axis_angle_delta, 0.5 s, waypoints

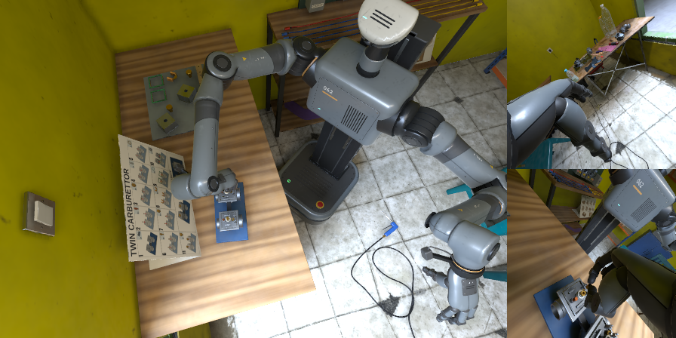R 550 -159 146, 0 1 -100, -96 28 0, 0, tips 17 34 108, 24 53 109, 6 44 69, -13 42 61. L 424 509 238, 1 0 -100, -64 -77 0, 96, tips 17 13 122, 29 -106 123, 6 -107 125, -18 -107 121. Base. Camera 710 148 1064, -27 -28 -92, -65 76 -3

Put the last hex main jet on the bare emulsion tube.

right position: 0.5 0.7 -1.5; rotation: -0.08 -0.21 0.98 2.3; thumb: 0.0 0.2 -0.1; index: 0.0 -0.2 -0.1; middle: 0.0 0.0 0.0; ring: 0.0 0.0 0.0
left position: -0.1 0.0 0.0
base: 0.0 0.0 0.0
